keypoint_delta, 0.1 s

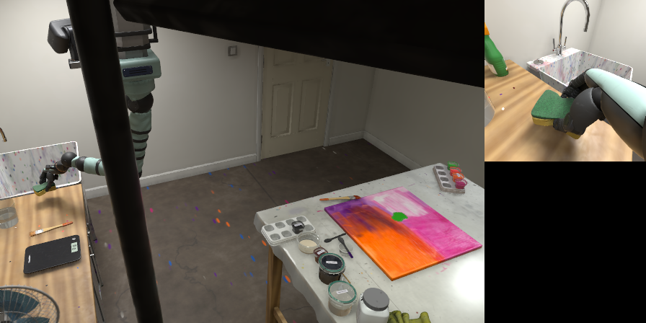R -1007 1102 1607, -40 87 -29, -69 -7 72, 37, tips 15 16 125, 22 67 126, 5 68 126, -12 42 58, -27 39 53. Base. Camera 2085, 0 51 86, 100 0 0

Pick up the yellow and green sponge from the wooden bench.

R514468479494497506510499483t501507500i500495499m500496499r500499503l500499503
